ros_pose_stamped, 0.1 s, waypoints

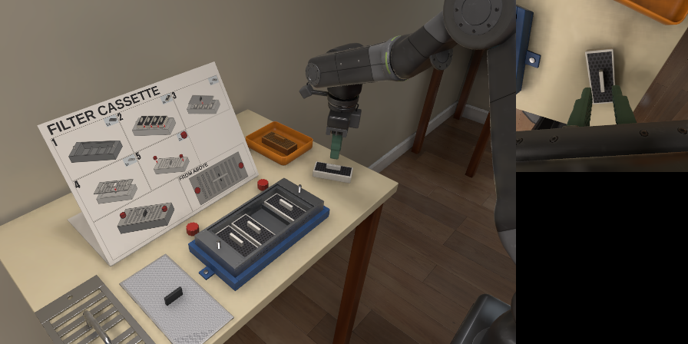R 580 -190 929, 0 0 -100, 43 -90 0, 26. Base. Camera 155 560 1496, 54 -59 -60, -74 -67 0
pose: {position: {x: 0.5804, y: -0.1905, z: 0.9286}, orientation: {x: 0.976, y: 0.219, z: -0.001, w: 0.001}}
gripper: {position: 0.0258}
base: {forward: 0.0000, left: 0.0000, turn_left: 0.000}

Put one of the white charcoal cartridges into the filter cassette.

pose: {position: {x: 0.5804, y: -0.1910, z: 0.9065}, orientation: {x: 0.976, y: 0.216, z: -0.001, w: 0.000}}
gripper: {position: 0.0218}
base: {forward: -0.0002, left: 0.0002, turn_left: 0.000}
